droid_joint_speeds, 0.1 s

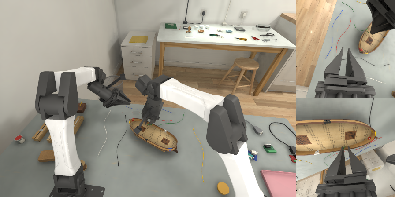R joints 49 38 62 64 98 61, 361 72 84, 27 11 -96, 20 97 17, 14. L joints -5 26 90 63 47 89, 456 184 122, 7 -68 -73, -100 -8 -3, 14. Camera -78 11 651, 73 10 -68, 14 -99 0

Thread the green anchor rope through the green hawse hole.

[0.00, 0.00, 0.00, 0.01, 0.06, 0.02, 0.82, 0.00, 0.00, 0.00, 0.00, 0.00, 0.00, 0.81]
